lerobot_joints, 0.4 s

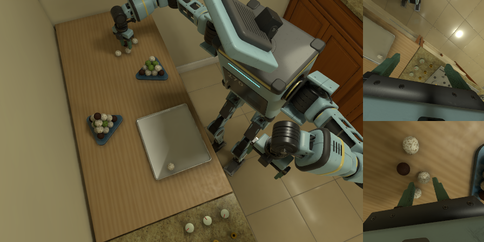R joints 115 103 -103 84 89 -82 -34, 277 -709 61, 0 0 -100, -27 96 0, 44. L joints 140 60 -88 114 117 -109 59, 380 293 325, 0 0 -100, 0 100 0, 110. Torso joints 462. Base. Camera 772 315 1151, -32 -35 -88, -74 68 -1
{"right_j1.pos": 114.8, "right_j2.pos": 103.1, "right_j3.pos": -102.7, "right_j4.pos": 84.4, "right_j5.pos": 89.3, "right_j6.pos": -82.3, "right_j7.pos": -34.4, "right_grip.pos": 40, "left_j1.pos": 140.1, "left_j2.pos": 59.8, "left_j3.pos": -87.9, "left_j4.pos": 113.9, "left_j5.pos": 116.8, "left_j6.pos": -109.0, "left_j7.pos": 59.0, "left_grip.pos": 100, "t1.pos": 462.0, "forward.pos": 0.0, "left.pos": 0.0, "turn_left.pos": 0.0}

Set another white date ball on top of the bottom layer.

{"right_j1.pos": 112.5, "right_j2.pos": 102.0, "right_j3.pos": -106.5, "right_j4.pos": 83.4, "right_j5.pos": 90.7, "right_j6.pos": -76.4, "right_j7.pos": -34.4, "right_grip.pos": 38, "left_j1.pos": 140.1, "left_j2.pos": 59.8, "left_j3.pos": -87.9, "left_j4.pos": 113.9, "left_j5.pos": 116.8, "left_j6.pos": -109.1, "left_j7.pos": 59.0, "left_grip.pos": 100, "t1.pos": 462.0, "forward.pos": 0.0, "left.pos": 0.0, "turn_left.pos": 0.0}
